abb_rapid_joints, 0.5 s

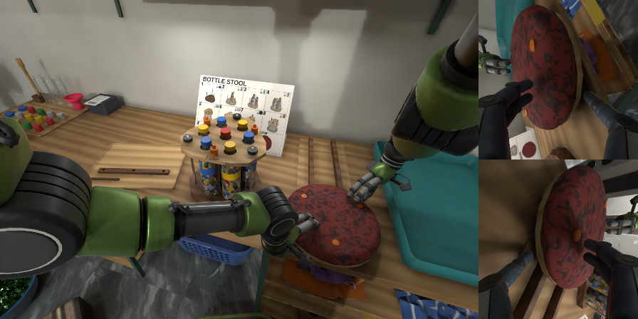R joints 42 21 42 3 -72 -162, 362 -422 63, -37 67 -64, -31 56 76, 78, tips 0 -48 145, 12 47 147, -12 47 147. L joints -72 -1 72 -2 -60 11, 248 -213 63, 37 -67 -64, -31 56 -77, 78, tips 0 48 145, 12 -47 147, -12 -47 147. Torso joints 844. Base. Camera -64 -21 604, 77 -5 -64, -6 -100 0
T_ROB_R: MoveAbsJ [42.2,21.2,42.0,3.4,-72.4,-162.4], vmax, fine, tool0;
T_ROB_R: g_MoveTo 77.6;
T_ROB_R: Set_thumb [0.0,-48.0,145.4];
T_ROB_R: Set_index [11.5,46.9,146.6];
T_ROB_R: Set_middle [-11.5,46.5,146.6];
T_ROB_L: MoveAbsJ [-71.7,-1.4,72.0,-1.9,-60.5,11.2], vmax, fine, tool0;
T_ROB_L: g_MoveTo 78.0;
T_ROB_L: Set_thumb [0.0,48.1,145.2];
T_ROB_L: Set_index [11.5,-47.0,147.0];
T_ROB_L: Set_middle [-11.5,-47.0,146.6];
Set_torso [844.0];
Set_base [0.0,0.0,0.0];

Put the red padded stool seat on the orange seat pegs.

T_ROB_R: MoveAbsJ [41.5,17.8,46.9,3.5,-73.7,-161.6], vmax, fine, tool0;
T_ROB_R: g_MoveTo 77.4;
T_ROB_R: Set_thumb [0.0,-47.8,145.4];
T_ROB_R: Set_index [11.5,45.0,146.6];
T_ROB_R: Set_middle [-11.5,44.5,146.5];
T_ROB_L: MoveAbsJ [-71.3,1.1,69.0,-1.8,-60.1,10.7], vmax, fine, tool0;
T_ROB_L: g_MoveTo 77.5;
T_ROB_L: Set_thumb [0.0,48.1,146.1];
T_ROB_L: Set_index [11.5,-45.1,146.5];
T_ROB_L: Set_middle [-11.5,-45.1,146.6];
Set_base [-0.1,-0.1,0.0];
